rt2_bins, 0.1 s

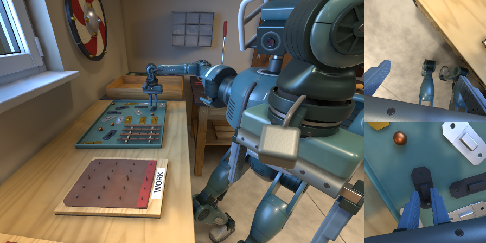R 157 -627 41, 0 1 -100, 75 -66 -1, 19. L 415 243 250, 0 0 -100, 0 -100 0, 110. Base. Camera 613 307 455, -52 -72 -46, -82 58 2

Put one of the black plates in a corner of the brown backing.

0 128 128 125 128 128 128 212 128 128 128 128 128 128 0 128 128 128
